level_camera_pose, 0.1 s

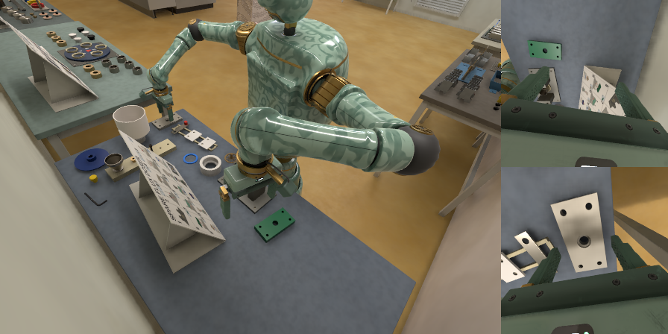R -379 745 1041, 0 100 0, -72 0 70, 84. L 31 463 325, 0 100 -1, -86 0 -51, 110. Base. Camera 792, 5 73 69, 100 -7 0
R405686510500600500428500570084 L508616331500600499414500449110 B500500500

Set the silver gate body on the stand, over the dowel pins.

R405689510 L508616331500600499414500450110
